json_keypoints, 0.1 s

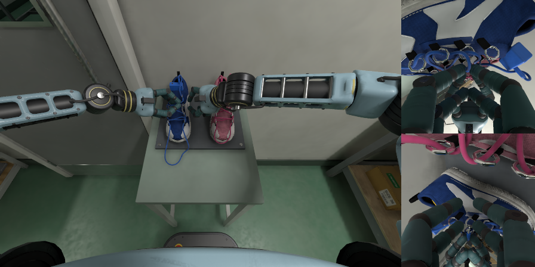R 559 19 941, 50 50 -71, -79 -7 -61, 12, tips 19 -15 131, 19 14 131, -19 14 131, -19 -14 131. L 540 89 958, 41 -77 -50, 79 3 61, 2, tips 19 9 131, 19 -10 132, -19 -5 131, -19 7 130. Base. Head 0 55. Camera 142 1 1371, 56 0 -83, 0 -100 0
{"right": {"points": [498.4, -40.6, 1026.1, 571.5, 20.4, 951.2, 546.0, 18.0, 931.4], "thumb": [18.7, -14.6, 131.1], "index": [18.6, 14.0, 131.4], "middle": [-18.6, 13.7, 131.4], "ring": [-18.6, -13.8, 130.8]}, "left": {"points": [491.1, 181.5, 1017.3, 548.6, 89.7, 964.4, 531.0, 89.1, 950.9], "thumb": [18.8, 8.5, 130.9], "index": [18.6, -10.0, 131.7], "middle": [-18.6, -4.9, 130.6], "ring": [-18.6, 6.8, 130.4]}, "base": [0.0, 0.0, 0.000], "head": [0.001, 0.959]}

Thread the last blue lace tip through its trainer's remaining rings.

{"right": {"points": [497.8, -29.8, 1022.7, 571.4, 23.9, 943.1, 545.1, 22.9, 924.5], "index": [18.6, 14.4, 131.4], "middle": [-18.6, 13.6, 131.4], "ring": [-18.6, -13.9, 130.7]}, "left": {"points": [489.5, 179.5, 1011.8, 547.2, 88.9, 957.4, 531.4, 88.5, 945.1], "thumb": [18.8, 1.4, 128.1], "index": [18.6, 1.8, 127.0], "middle": [-18.6, 3.9, 126.0], "ring": [-18.6, -1.3, 126.6]}, "base": [0.0, 0.1, 0.000]}
